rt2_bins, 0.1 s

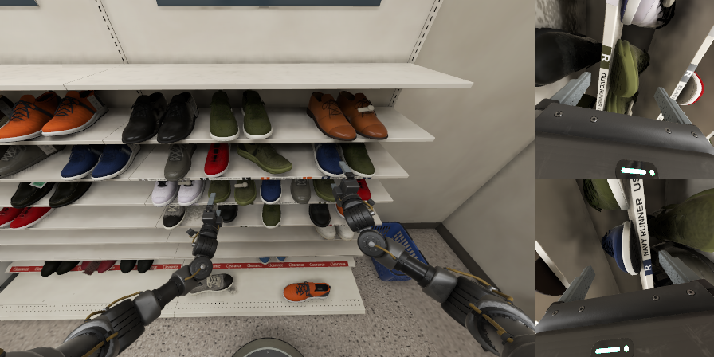R 683 -289 1048, 100 3 0, 0 1 -100, 110. L 665 238 891, 100 2 0, 0 0 100, 110. Base. Head 0 42. Camera 133 0 1529, 74 0 -67, 0 -100 0

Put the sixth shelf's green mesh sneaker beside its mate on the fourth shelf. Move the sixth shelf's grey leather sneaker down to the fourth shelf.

0 123 122 128 144 129 128 0 118 130 129 125 127 128 1 128 128 128 128 128
